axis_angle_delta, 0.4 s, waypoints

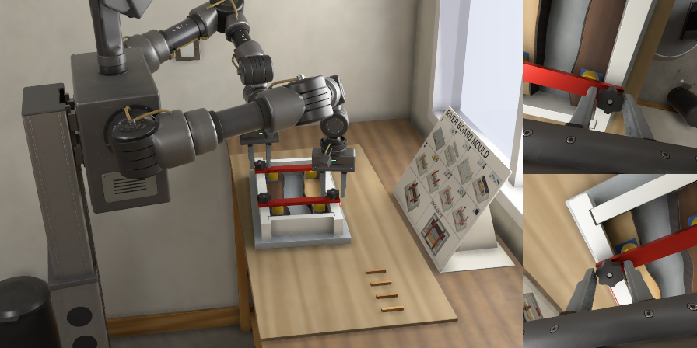R 579 -27 987, 0 0 -100, -93 36 0, 40. L 440 206 987, 0 0 -100, -99 16 0, 37. Base. Camera -15 -1609 1904, 22 86 -45, 96 -26 -4

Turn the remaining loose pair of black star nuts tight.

right position: 0.0 0.0 0.0; rotation: -0.09 -0.01 -1.00 0.5; gripper: 4.3
left position: 0.0 0.0 -0.1; rotation: 0.11 0.23 -0.97 0.4; gripper: 4.2
base: 0.0 0.0 0.0
